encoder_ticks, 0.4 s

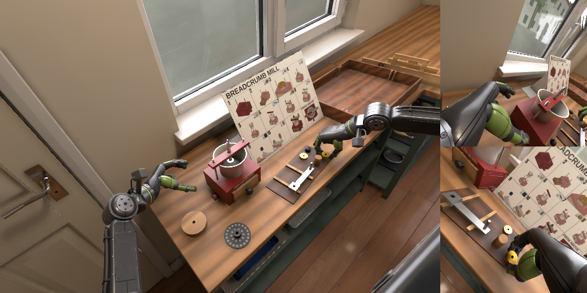R joints 16 70 -30 111 60 -49 11, 446 -335 26, 0 0 -100, 93 36 0, 20, tips 15 28 124, 24 64 126, 6 63 125, -10 42 57, -21 41 52. L joints 44 38 -34 78 99 -54 15, 581 138 142, -16 -83 -53, -98 20 -1, 87, tips 15 4 124, 24 -98 125, 6 -97 125, -10 -40 66, -21 -39 59. Torso joints 425. Base. Camera 109 237 682, 66 -31 -69, -54 -83 -13
2232,2845,1704,3307,2736,1496,2178,20,15,28,124,24,64,126,6,63,125,-10,42,57,-21,41,52,2545,2477,1660,2930,3173,1433,2218,87,15,4,124,24,-98,125,6,-97,125,-10,-40,66,-21,-39,59,425,0,0,2048

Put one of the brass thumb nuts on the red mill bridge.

2334,2811,1714,3374,2739,1353,2241,5,16,46,119,22,53,123,6,55,122,-10,42,56,-21,41,51,2545,2477,1660,2929,3173,1433,2217,87,15,5,124,24,-97,125,6,-98,125,-10,-40,66,-21,-39,59,425,0,0,2048
